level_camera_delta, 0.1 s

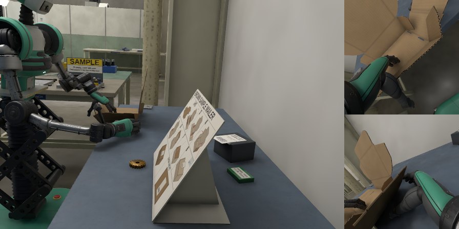R -198 390 1247, -10 31 95, 96 -21 17, 96, tips 15 -12 123, 21 106 124, 4 106 125, -12 106 122, -27 101 104. L -360 419 1457, -3 100 1, -100 -4 9, 96, tips 15 21 118, 21 -114 119, 4 -119 119, -12 -116 116, -28 -112 97. Base. Camera 1232, 1 26 97, 100 -6 0

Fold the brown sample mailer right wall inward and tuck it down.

R526499516499493502500t500500500i500501500m500499500l499504498 L494514499500496508500t500496501i500502501m500507502r500502501l500501500 B500500500
